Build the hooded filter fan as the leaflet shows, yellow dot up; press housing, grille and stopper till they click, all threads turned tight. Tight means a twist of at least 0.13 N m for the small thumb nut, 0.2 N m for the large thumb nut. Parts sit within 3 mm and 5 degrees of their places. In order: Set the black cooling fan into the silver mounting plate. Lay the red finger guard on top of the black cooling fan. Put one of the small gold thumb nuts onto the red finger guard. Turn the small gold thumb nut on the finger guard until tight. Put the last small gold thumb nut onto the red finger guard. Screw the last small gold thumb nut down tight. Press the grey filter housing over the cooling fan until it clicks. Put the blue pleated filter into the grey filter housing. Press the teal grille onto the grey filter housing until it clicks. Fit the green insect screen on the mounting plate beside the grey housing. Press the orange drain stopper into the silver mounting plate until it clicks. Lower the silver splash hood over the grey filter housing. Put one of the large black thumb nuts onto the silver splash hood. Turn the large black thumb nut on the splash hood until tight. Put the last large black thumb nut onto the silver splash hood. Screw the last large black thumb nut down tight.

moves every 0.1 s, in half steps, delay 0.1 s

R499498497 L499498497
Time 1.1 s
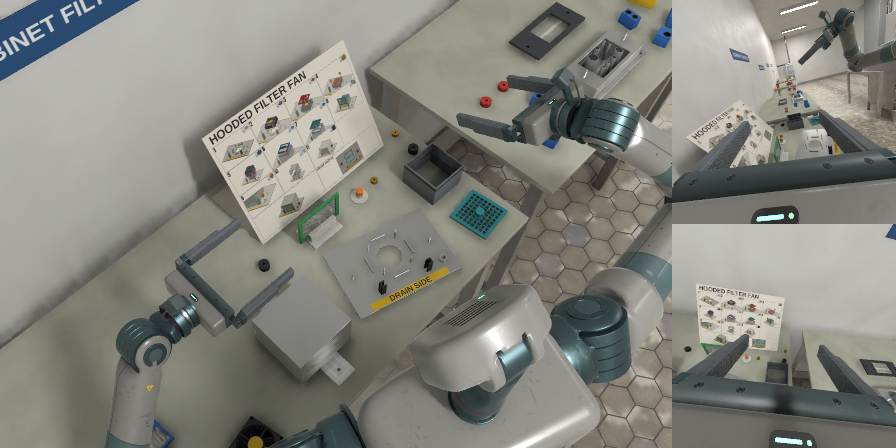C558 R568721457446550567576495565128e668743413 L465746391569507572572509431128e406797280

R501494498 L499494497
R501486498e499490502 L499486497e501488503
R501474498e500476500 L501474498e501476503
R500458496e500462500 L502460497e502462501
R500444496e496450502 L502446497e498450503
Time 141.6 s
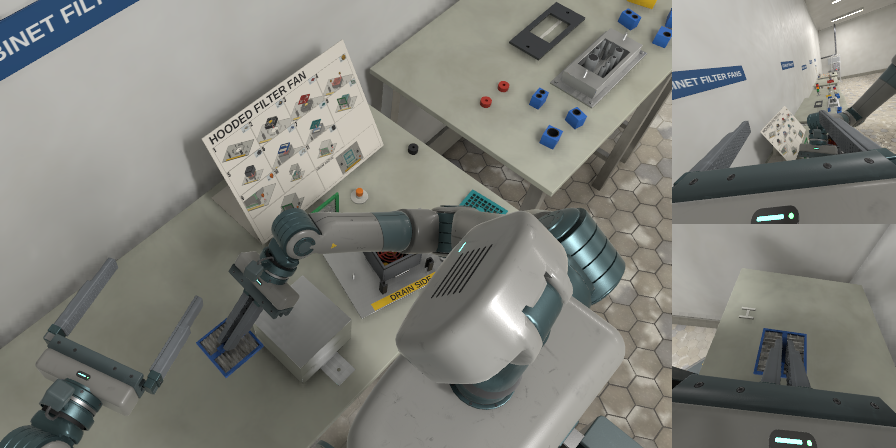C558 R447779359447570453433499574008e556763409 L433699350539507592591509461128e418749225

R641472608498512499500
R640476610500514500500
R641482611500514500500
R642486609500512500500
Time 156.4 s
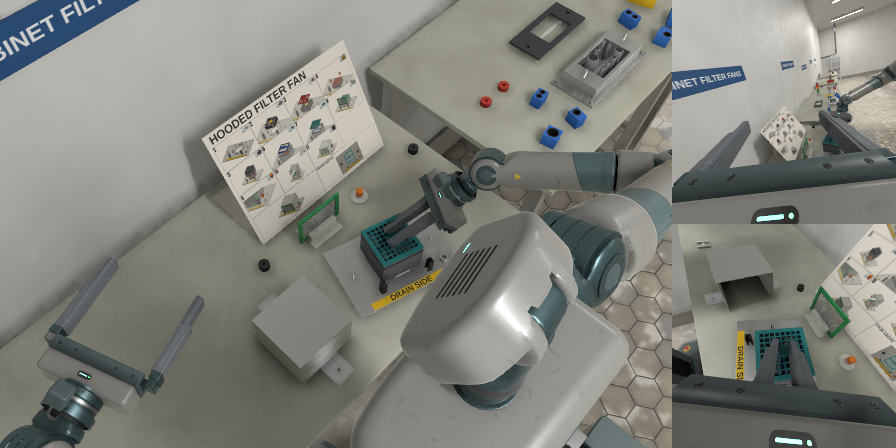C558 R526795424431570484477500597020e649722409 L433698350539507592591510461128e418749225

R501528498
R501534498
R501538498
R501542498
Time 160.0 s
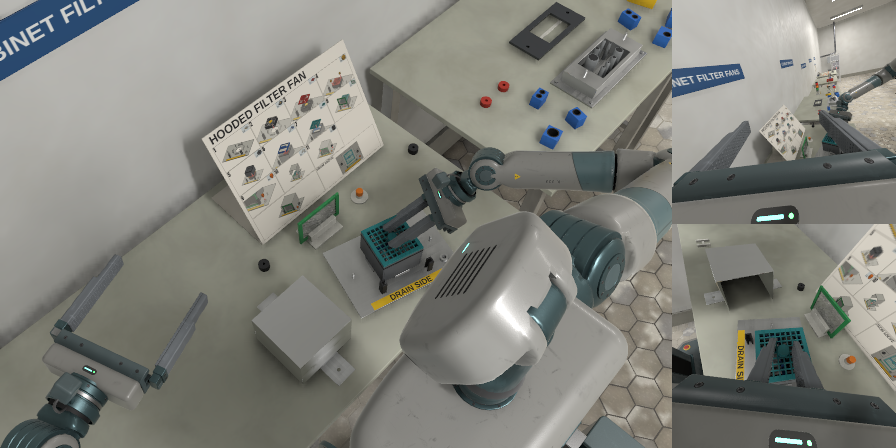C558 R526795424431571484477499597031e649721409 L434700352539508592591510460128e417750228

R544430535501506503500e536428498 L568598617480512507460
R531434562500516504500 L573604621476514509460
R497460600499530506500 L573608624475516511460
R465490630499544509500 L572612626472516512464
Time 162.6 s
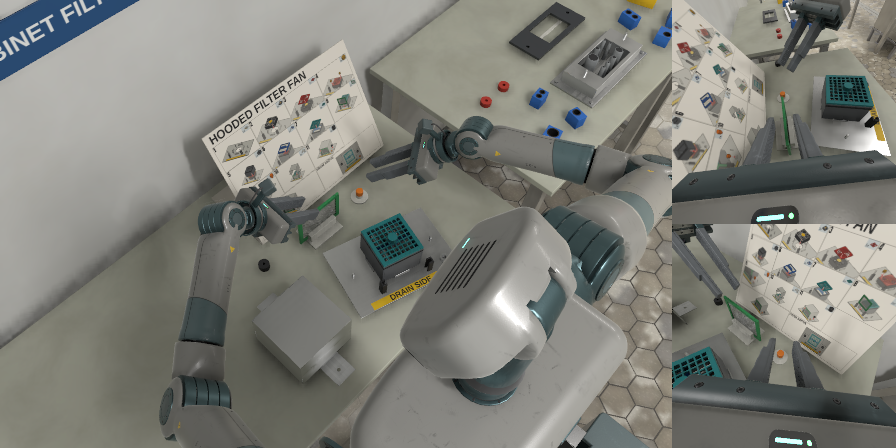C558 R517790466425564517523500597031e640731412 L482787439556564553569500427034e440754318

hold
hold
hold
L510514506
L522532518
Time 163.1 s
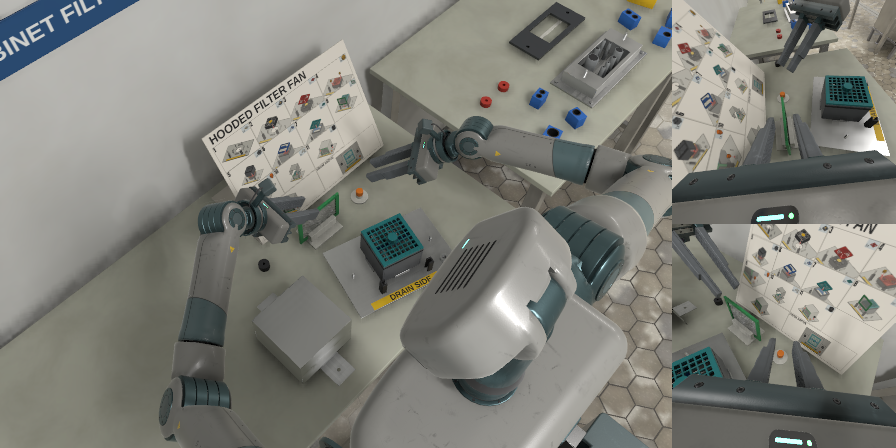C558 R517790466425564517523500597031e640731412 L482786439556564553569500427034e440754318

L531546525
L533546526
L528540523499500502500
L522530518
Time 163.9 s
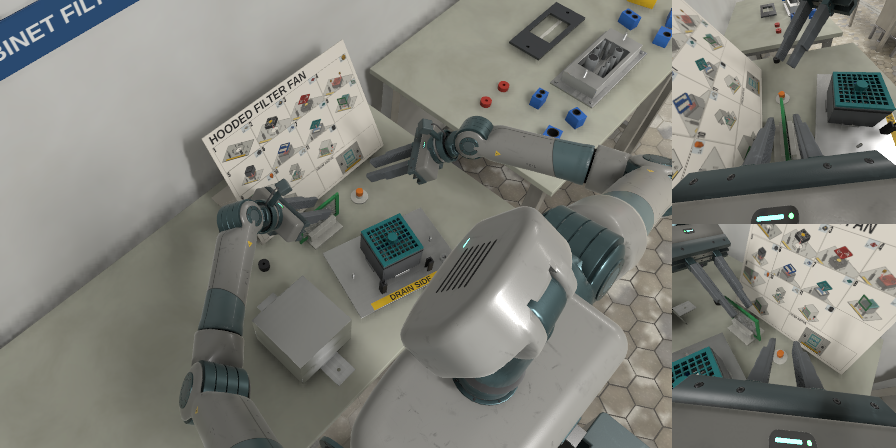C558 R517790466425564517523500597031e640731412 L488796445556565552569500427034e447753324

hold
L502496497500500500466
L502496497
hold
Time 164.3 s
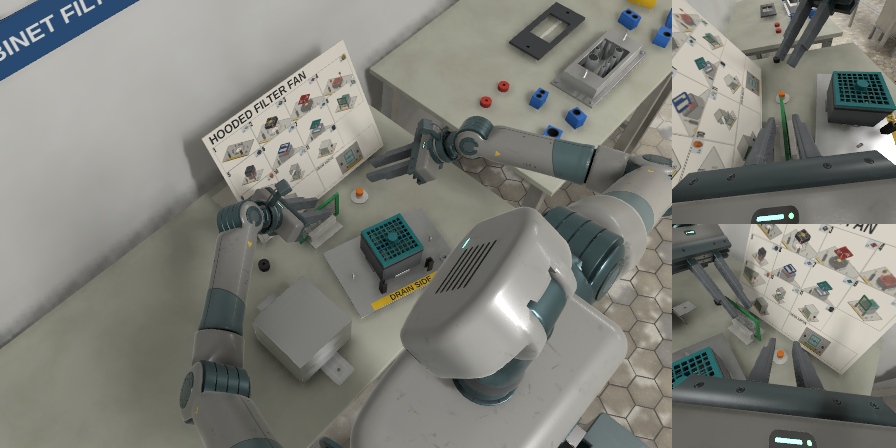C558 R517790466425564517523500597031e640731412 L488796445556564552569500427031e447753324

hold
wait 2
L499464497
L500430496
L505392491500502500500
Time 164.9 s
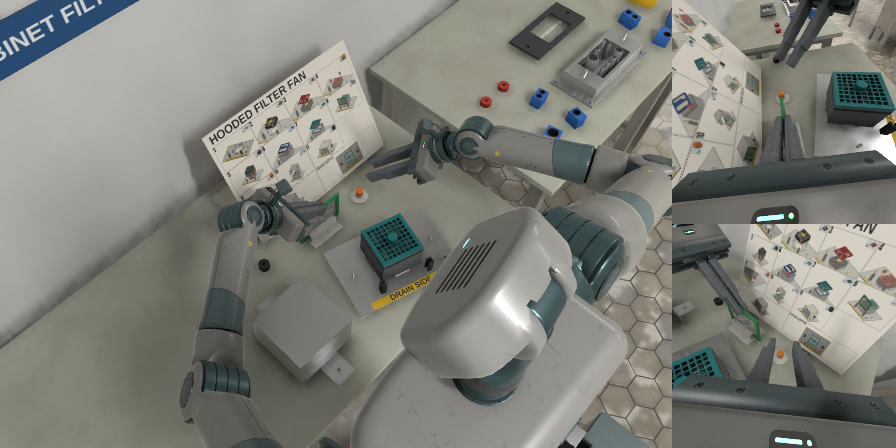C558 R517790466425564517523500597031e640731412 L489796445556565552569500427004e447753324

L517376482500506500500e476474514
L552390459500510500500
L589412436501514498500
L618440414501516498500
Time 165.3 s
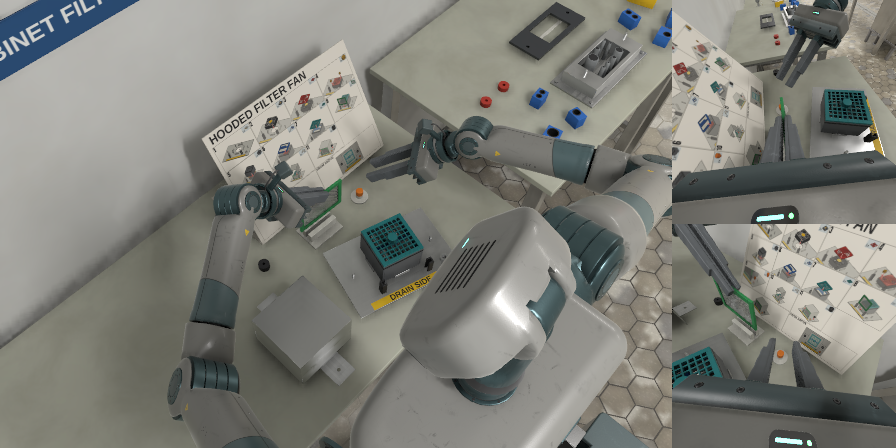C558 R517790466425564517523500597031e640731412 L491779443556565551567500426004e443750325

L631458403501518498500
L636468399501520498500e528532479
L637476397500520500500e538532483
L639482398500520500500e543534486
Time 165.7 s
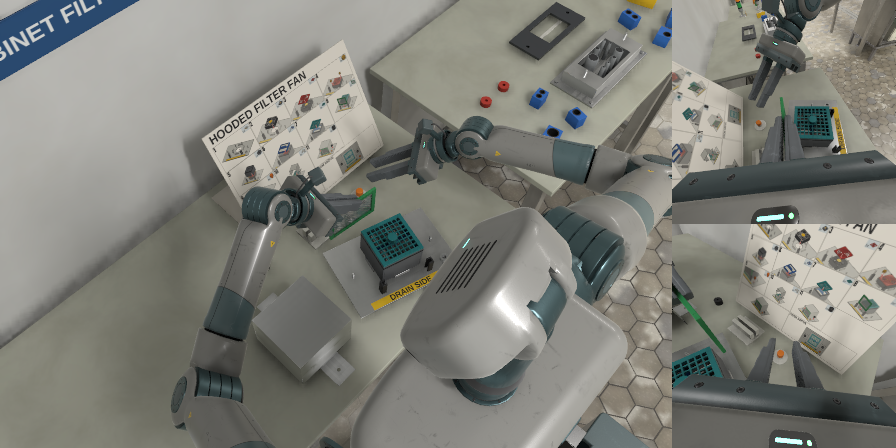C558 R517790466425564517523500597031e640731412 L510771430561564547561500420004e444754321

L635494401500520500500e546534485
L616526413498518499500
L590558430499516497500
L557580454499512497500
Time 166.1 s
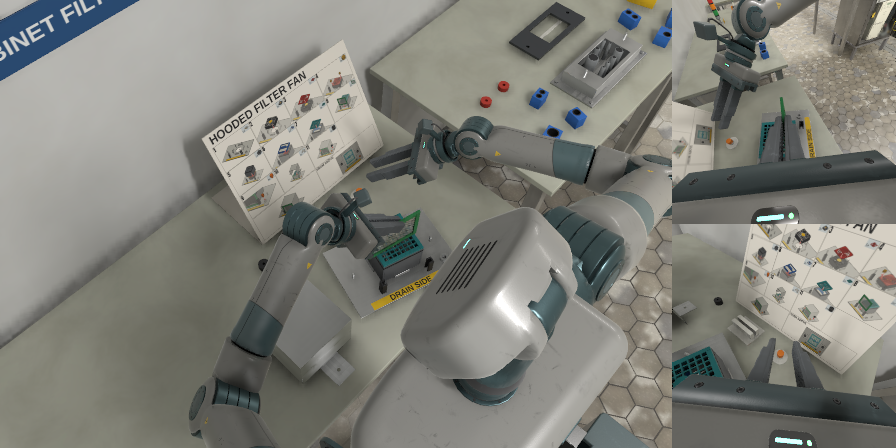C558 R517790466425564517523500597031e640731412 L529770417564565541553501415004e451760319

L529584475501508498500
L511560490
L501534494
hold
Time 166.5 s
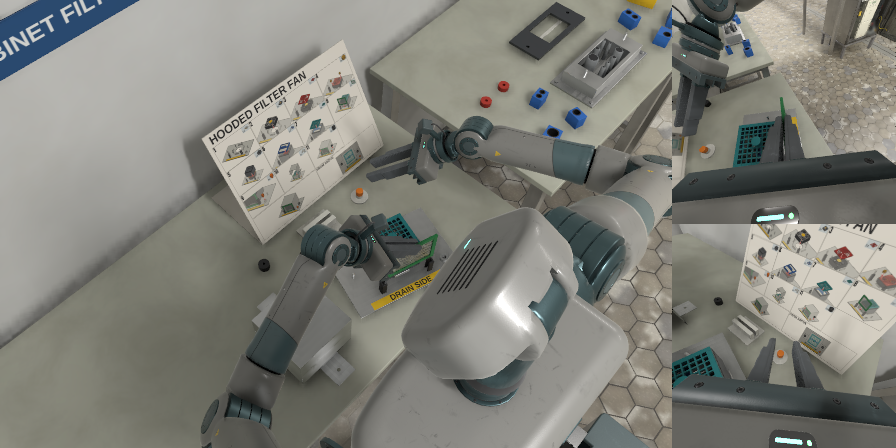C558 R517790466425564517523500597031e640731412 L538782410568564536547500412004e455765313

hold
hold
hold
L499500497499502502500
L498502499
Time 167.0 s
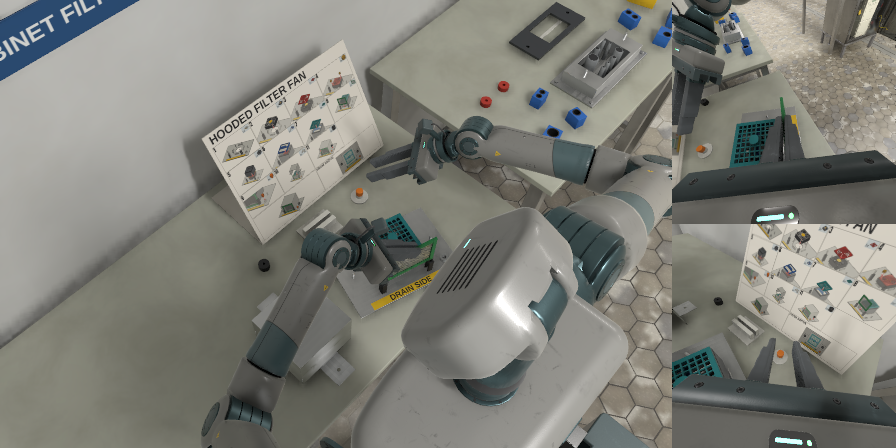C558 R517790466425564517523500597031e640731412 L538784410568564536547500412004e455765313

L498504499497504501500
L498508499
L499510497
L499512497
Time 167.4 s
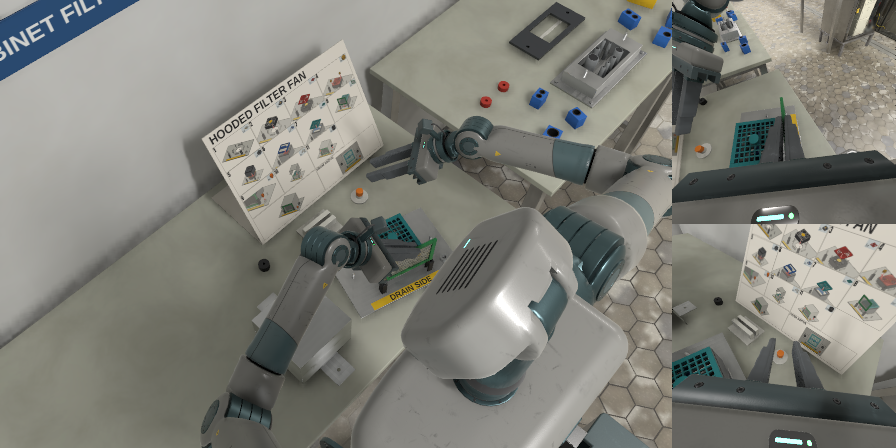C558 R517790466425564517523500597031e640731412 L538785410568565535546499411004e455765314

L499512497
L499512497
L499512497
L500514496
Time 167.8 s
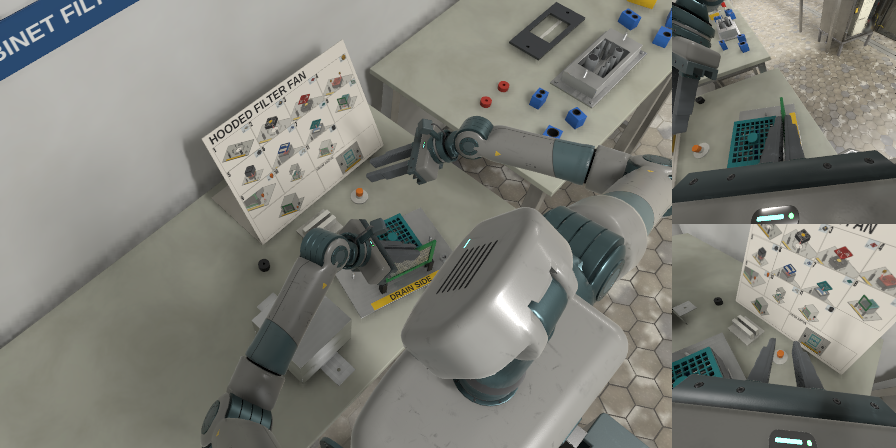C558 R517790466425564517523500597031e640731412 L538787410568565534546499411004e455765313

L502512497
L500512496
L500512496
L500514496
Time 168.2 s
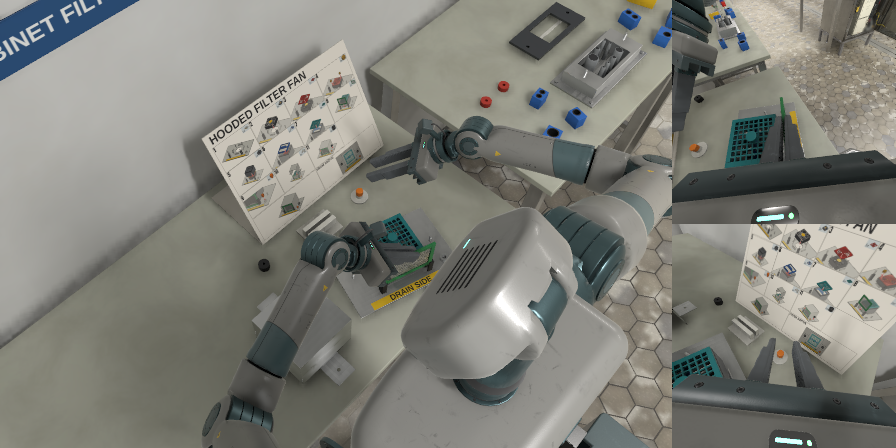C558 R517790466425564517523500597031e640731412 L538789410568565535546499411004e455766313

L499514497
L499514497
L499512497
L502512497
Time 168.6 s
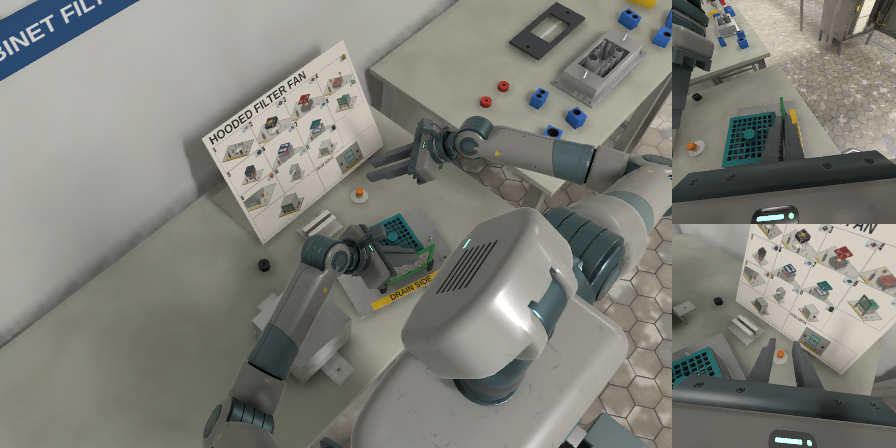C558 R517790466425564517523500597031e640731412 L538792410568565535546499411004e456766312

L502512497
L500512496
L500512496
L500512496
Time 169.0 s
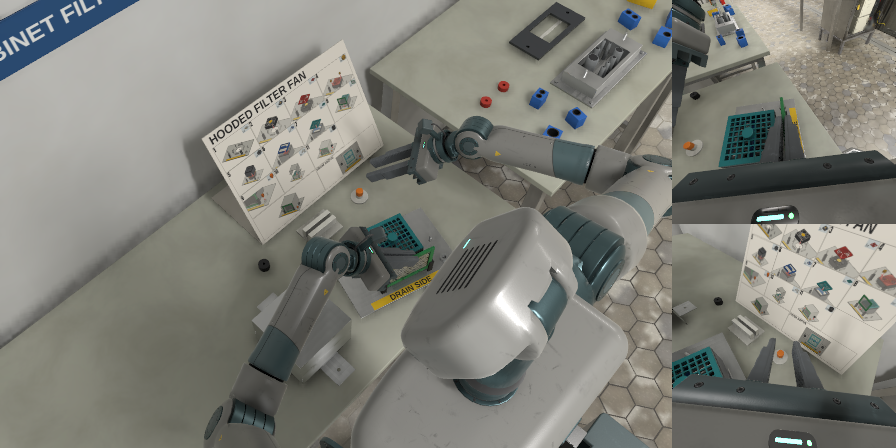C558 R517790466425564517523500597031e640731412 L538794410568565535546499411004e456767311

L500512496
L499512497
L499510497
hold
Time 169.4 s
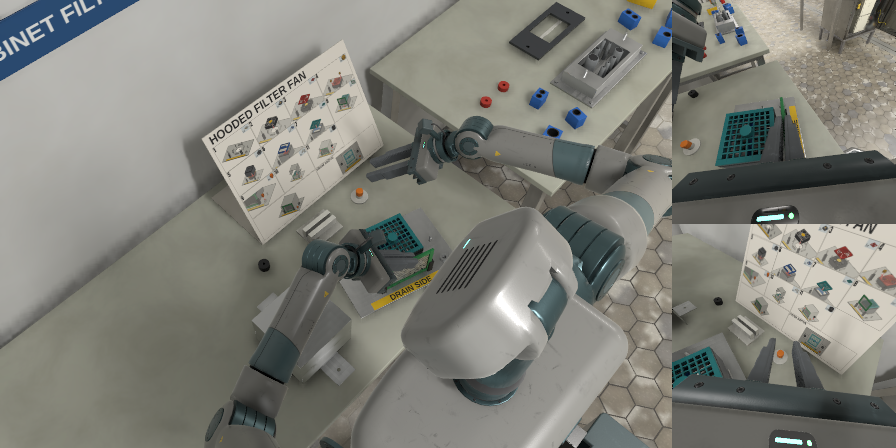C558 R517790466425564517523500597031e640731412 L538796410568565535546499411004e456767311

hold
hold
L499498497
hold
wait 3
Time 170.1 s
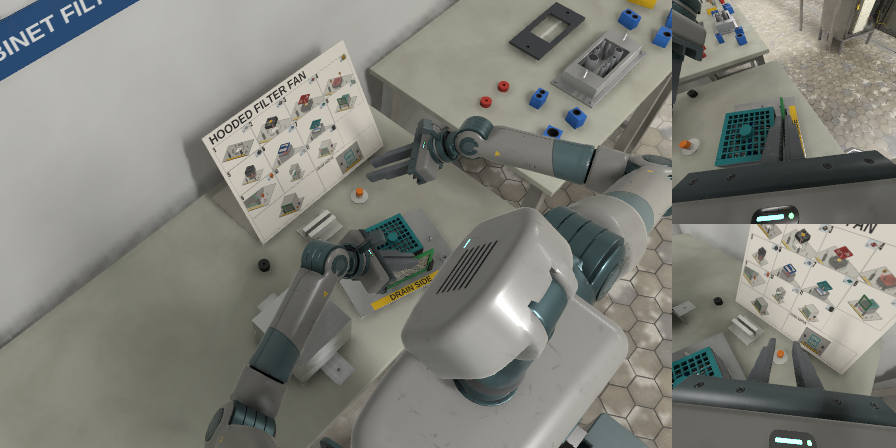C558 R517790466425564517523500597031e640731412 L538796410568564534546499411004e456767311

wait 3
R504522486499516495511e494536475 L499498497500500500510
R507546476497532489500e483582442
R501566478496542486500e459624416 L487484490
R488570497496542486500e434632419 L465460477
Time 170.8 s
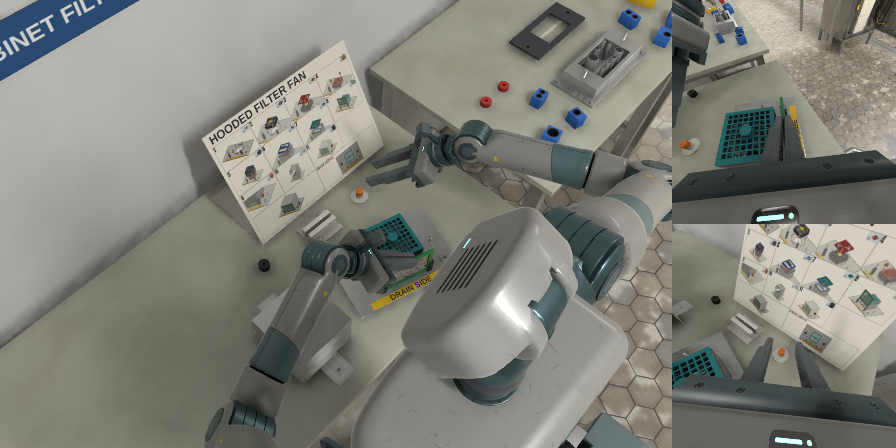C558 R518793465428566521528501596042e639735409 L538796410568564534546499411004e456767311

R481558509497534489500e428606444 L445428468502500501500
R481538509e447564471 L435402464
Re472530488 L451390473
L482390487
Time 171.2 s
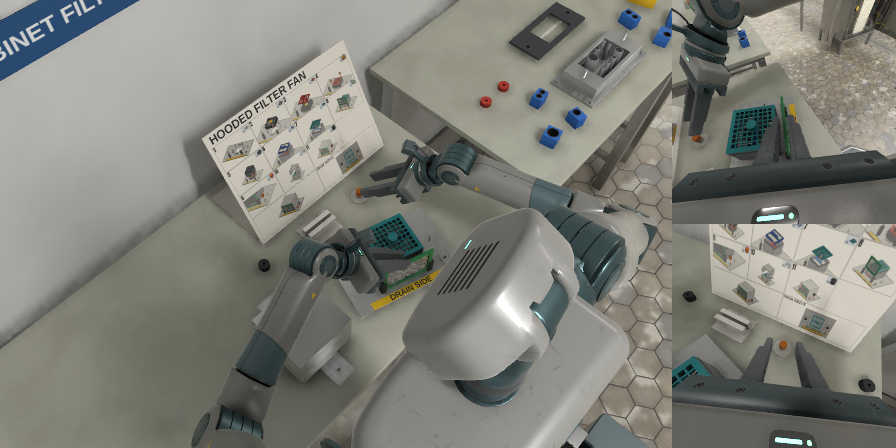C558 R515802465437570533546500589042e630753398 L531788407568565535546500411014e450765309

R503500499500502500500 L506410497
R504498498 L515442502
hold
hold
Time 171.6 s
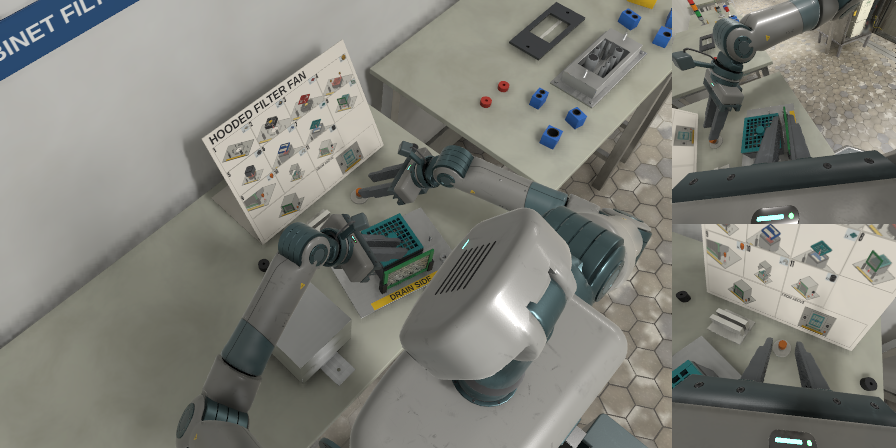C558 R515803465438571534548500588042e629754397 L530773406568565535546500411014e446761313

hold
hold
L500498496
hold
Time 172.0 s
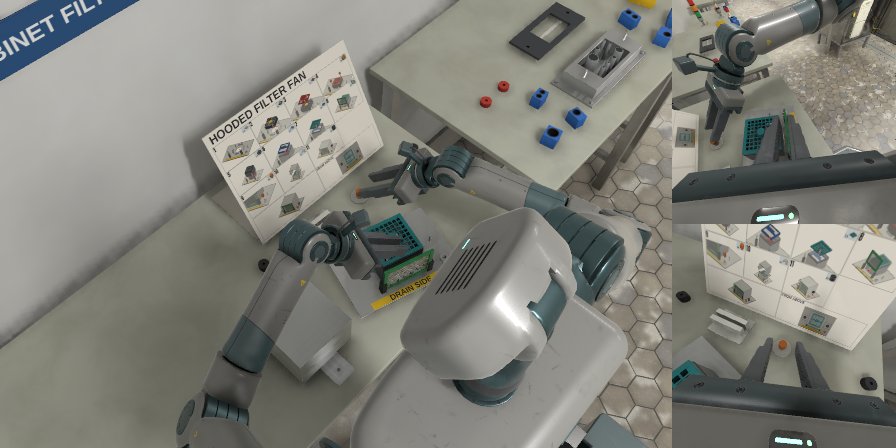C558 R515803465438571534548500588042e629754397 L530772406568565535546500411014e446761313

R493508500
R480526507
R469540510502498501500
R466546515
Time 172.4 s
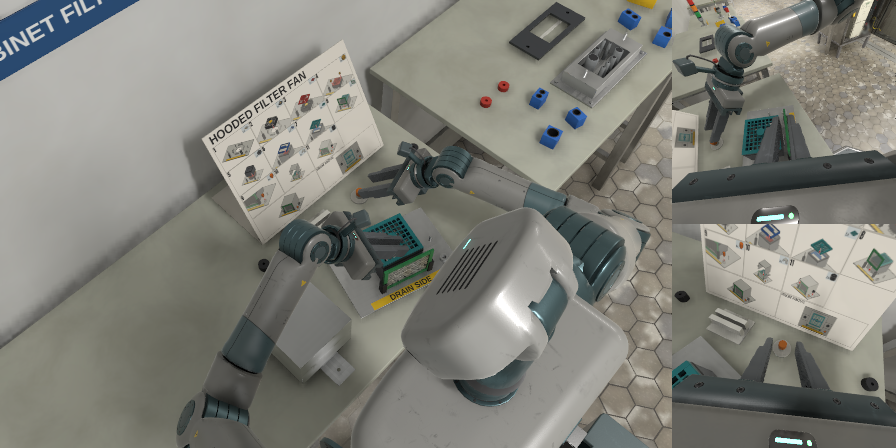C558 R514805465438571534548500588042e628755397 L530772406568565535546500411014e446761313

R471536513
R483524506
hold
hold
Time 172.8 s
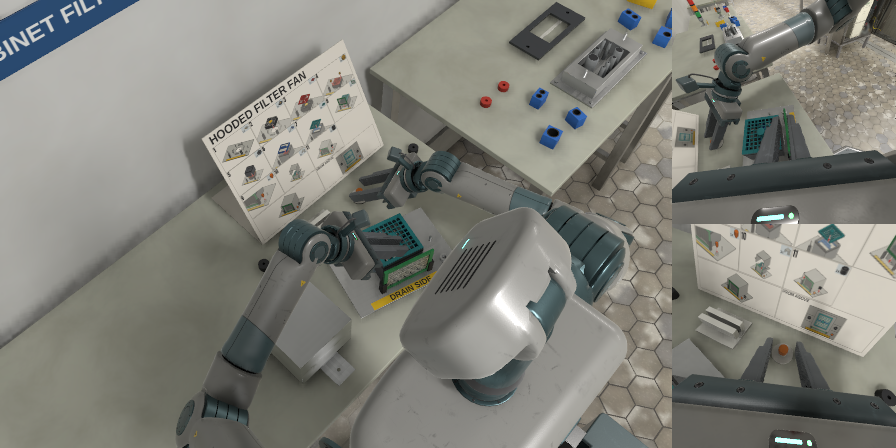C558 R510811468437570533547500588042e623758398 L530772406568565535546500411014e446761313

hold
R501496498501500498460
R499496497500500500460
R499496497500500500473
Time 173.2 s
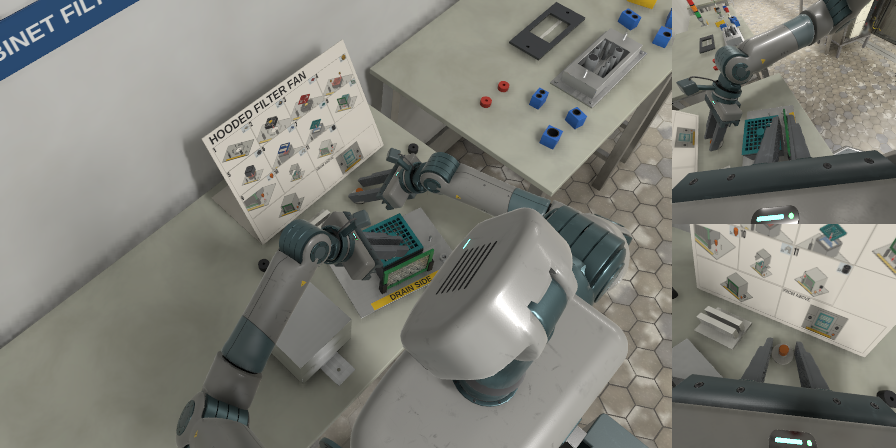C558 R509812468437570534547500588027e622759398 L530772406568565535546500411014e446761313

hold
hold
R501498498
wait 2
R510466503
R525436512
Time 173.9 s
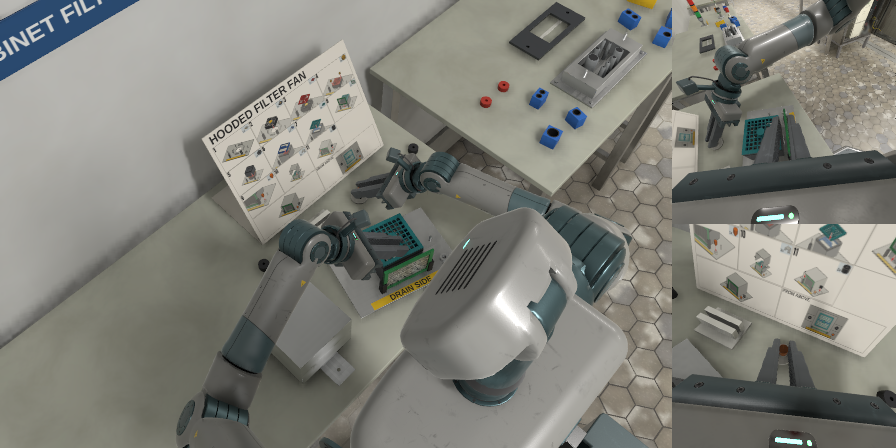C558 R509812468437570533547500588016e622759398 L530772406568565535546500411014e446761313

R561430534500502500500
R599446549
R631470537500504500500
R644480508
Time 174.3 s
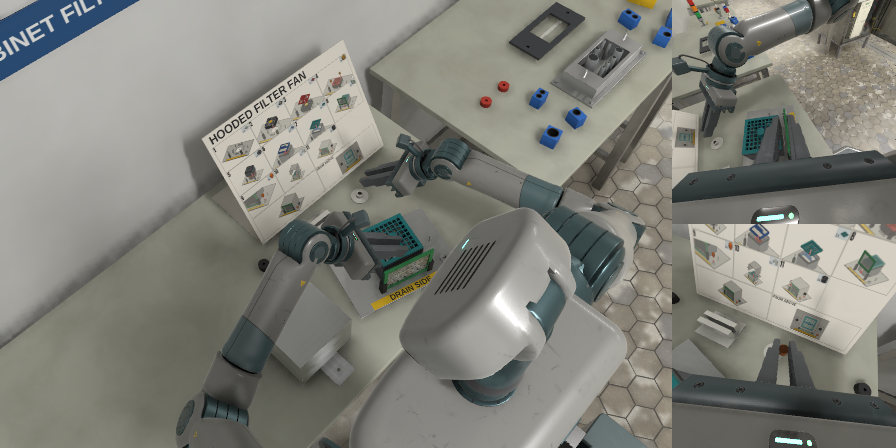C558 R517804472438571534548500588016e629752401 L530772406568565535546500411014e446761313

R629486450501504498500
R603486400501504498500
R578486363501506498500
R565486346e576492366
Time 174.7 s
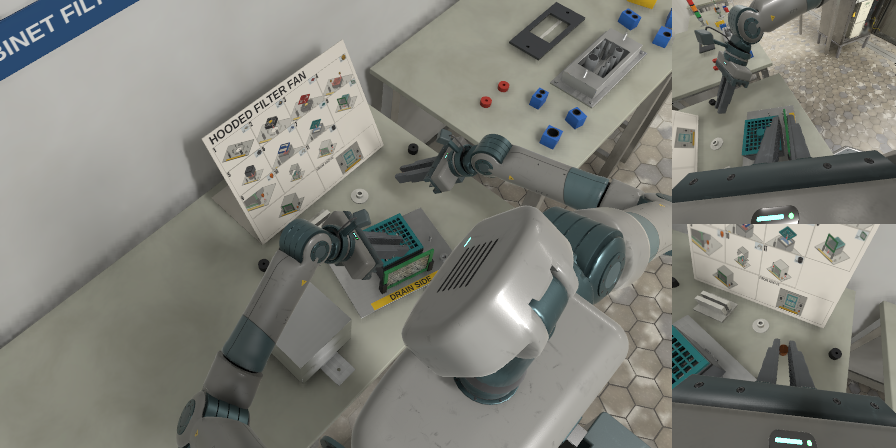C558 R537801469438571535549500587016e646740395 L530772406568565535546500411014e446761313

R562488339500506500500e569492355
R560490338
R559500340500504500500
R556510350500504500500
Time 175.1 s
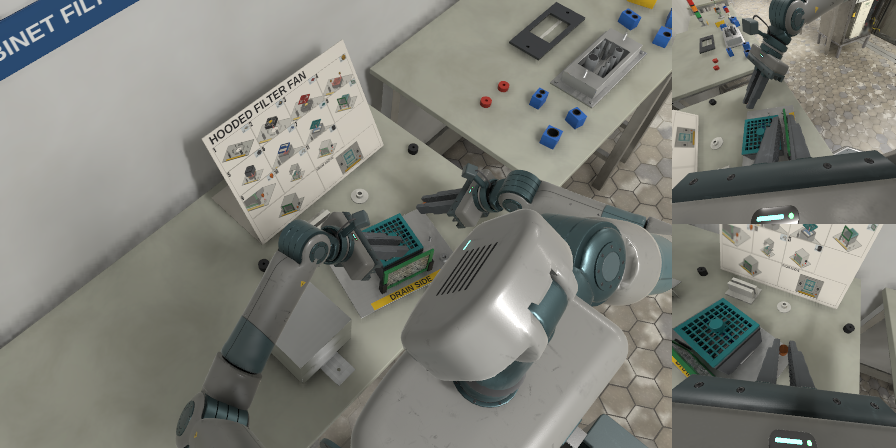C558 R548800445440571537552499586016e658739373 L530772406568565535546500411014e446761313

R545532380e513504355
R530546418e496516389
R516544456
hold
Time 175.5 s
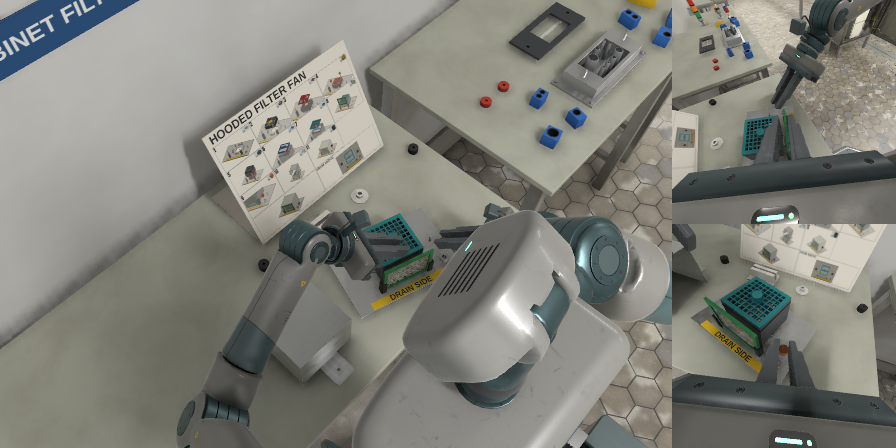C558 R556803425440571538553499585016e662739349 L530772405568565535546500411014e446761313

R502512492
hold
hold
hold
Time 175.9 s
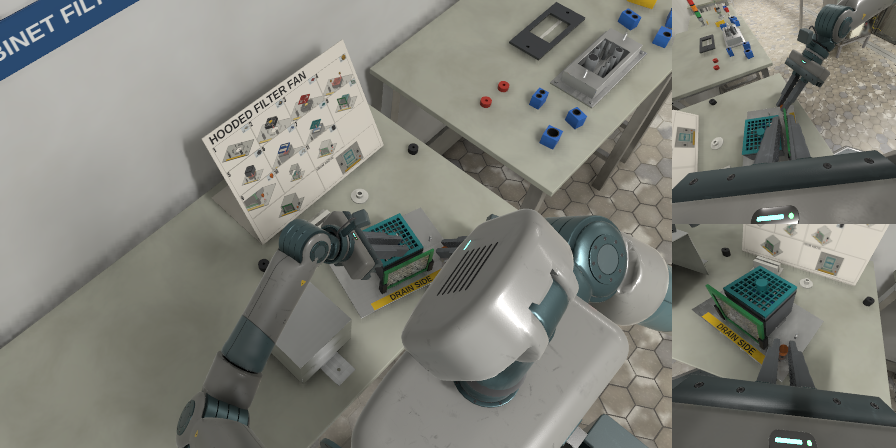C558 R557807423440571538553500585016e661741345 L530772406568565535546500411014e446761313

hold
hold
R501500498
R504502498
R505506496
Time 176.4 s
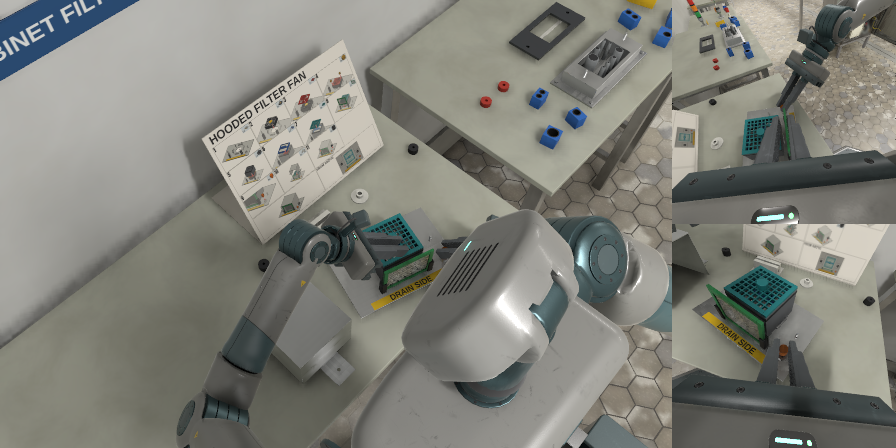C558 R557807423440571538553500585016e661741345 L530772406568565535546500411014e446761313

R505508496
R502510497
R499510497
R499512497
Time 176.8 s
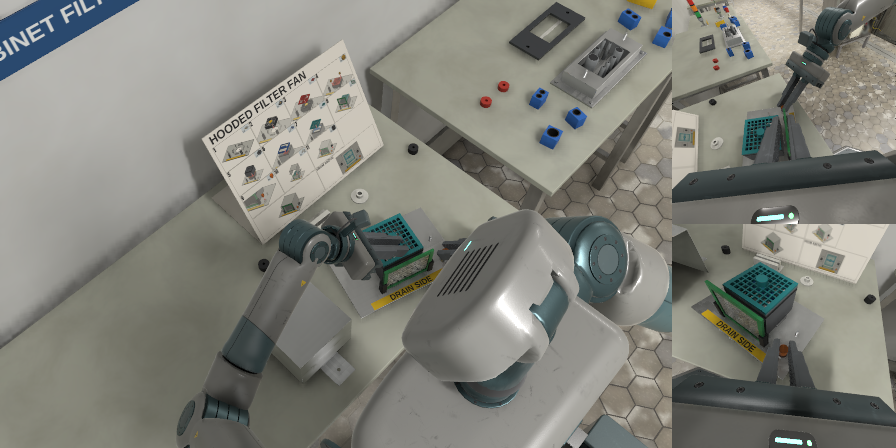C558 R557809423440571538553500585016e661741345 L530772406568565535546500411014e446761313

R499512497
R501510498
R499510497
R499508497
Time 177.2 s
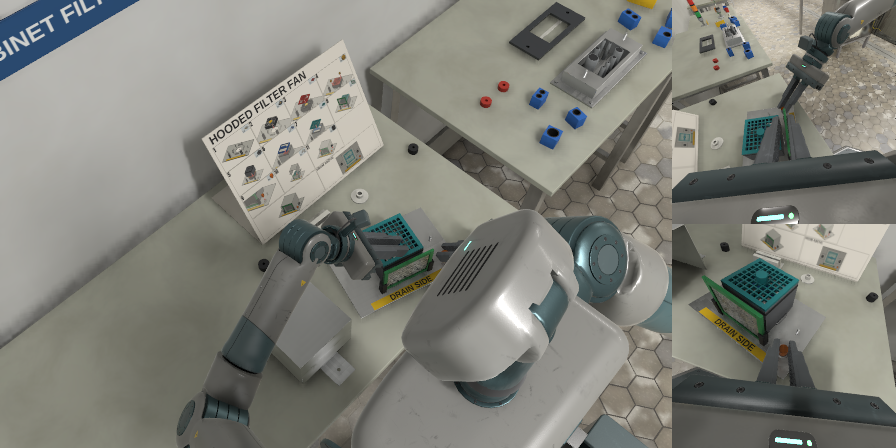C558 R557811423440571538553500585016e660741345 L530772406568565535546500411014e446761313

hold
hold
R499498497
hold
hold
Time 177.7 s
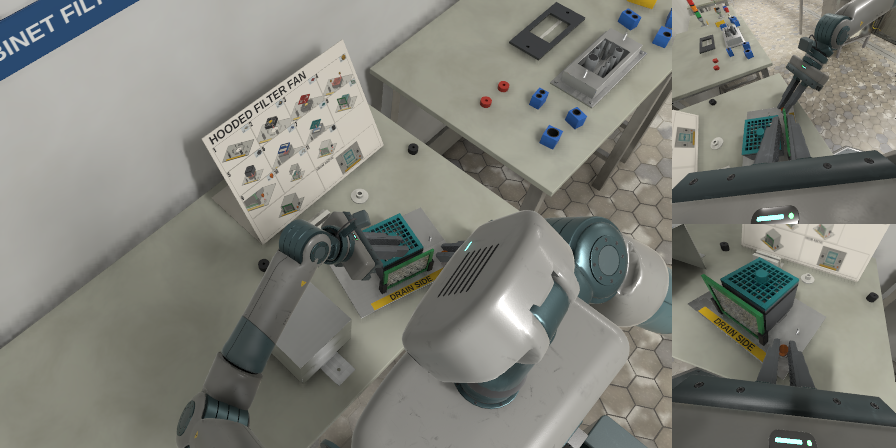C558 R557811423440570538553499585016e660742344 L530772406568565535546500411014e446761313

hold
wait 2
R502500497
R502504497
R502508497
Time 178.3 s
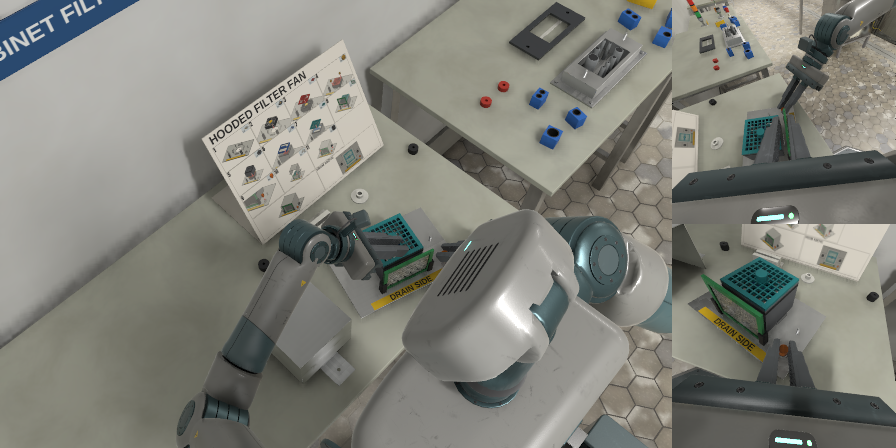C558 R557811423440571538553500585016e660742344 L530772406568565535546500411014e446761313

R500514496
R500518496
R500522496
R502526497
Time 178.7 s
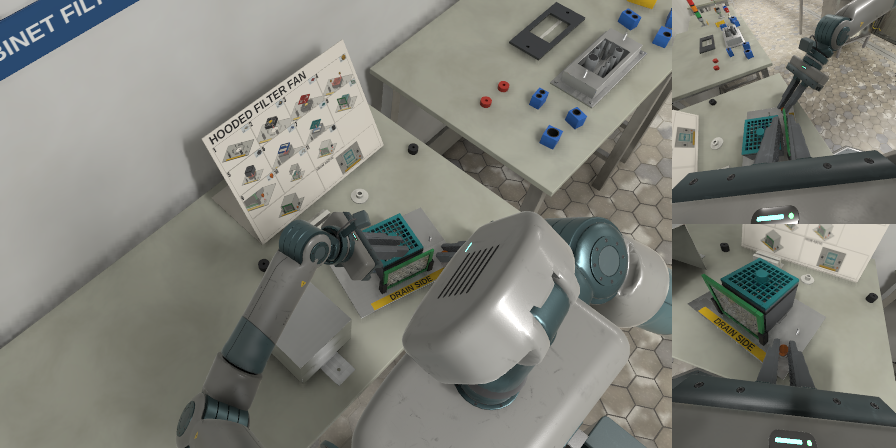C558 R557811423440570539553499585016e660742344 L530772405568565535546500411014e446761313

R500530496
R500536496
R500540496
R500544496
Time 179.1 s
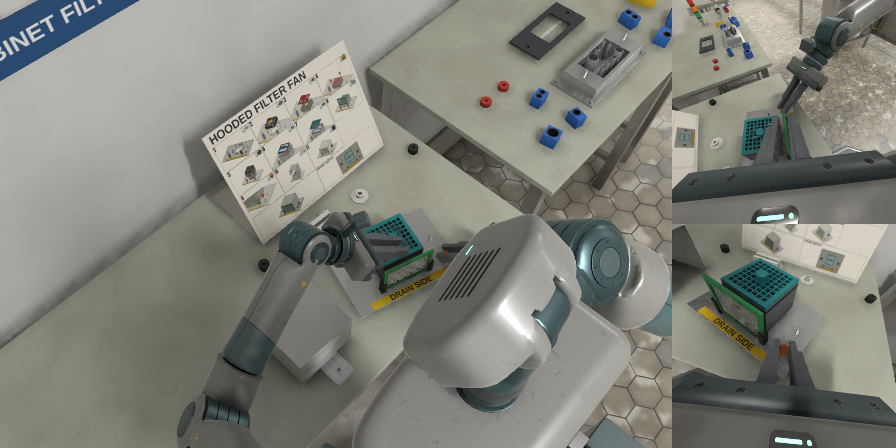C558 R557811423439568540553498585016e660742344 L530772405568565535546500411014e446761313

R499500502500500500500
hold
hold
hold
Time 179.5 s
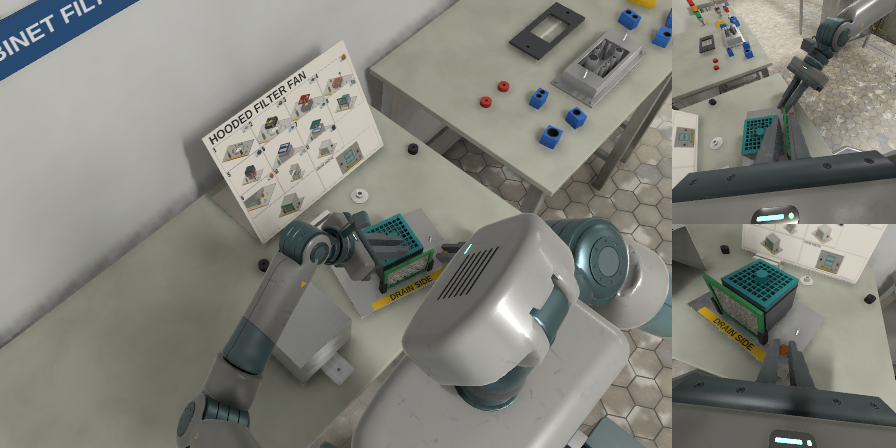C558 R557811423439568540553499584016e660742343 L530773406568565535546500411014e446761313

hold
hold
R499498502
R499496502
R499494502
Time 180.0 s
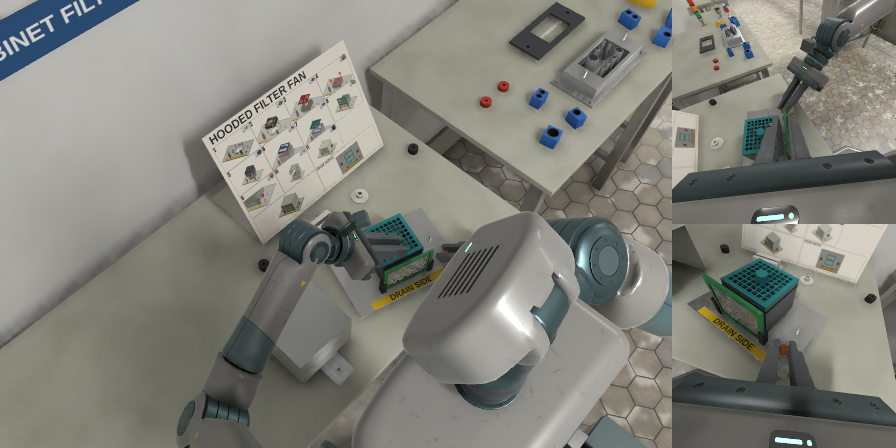C558 R557811423439568540553499584016e660742343 L530772406568565535546500411014e446761313

R499492502
hold
hold
hold
R499498497500500500500
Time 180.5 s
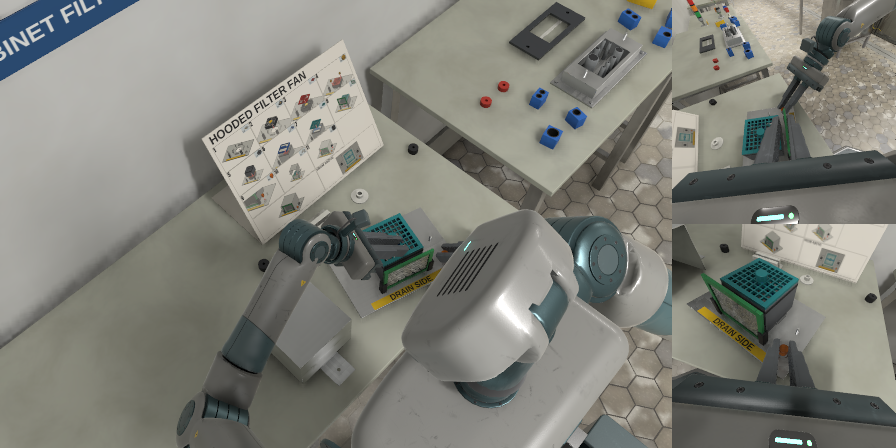C558 R557811423439569539553499584016e660742343 L530772406568565535546500411014e446761313

hold
hold
hold
R500498496500500500511 L459490495500490500500
R503492495 L415480494500480500500
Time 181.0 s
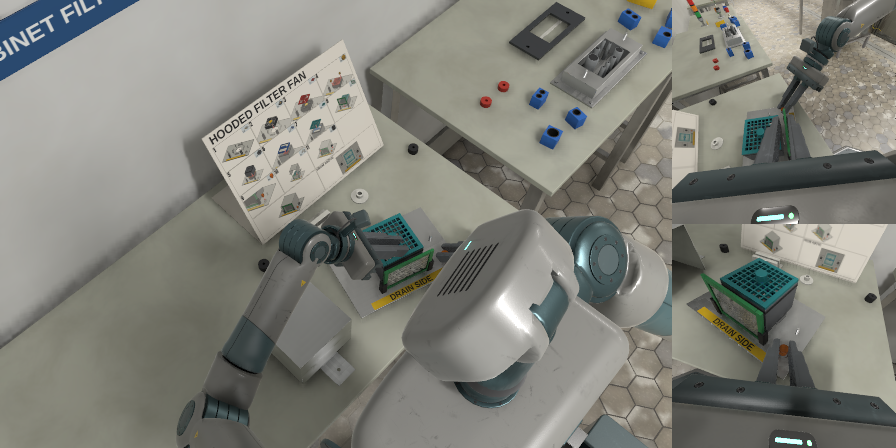C558 R557811423439569540554499584016e660742343 L530772406568565535546500411014e446761313

R516464481 L368470492500468500500
R525428469501498503500e534448474 L341464490500460500500
R521392475495490509500e556412515 L326460488500454500500
R506374494488478516500e568388574 L326460488499450502500
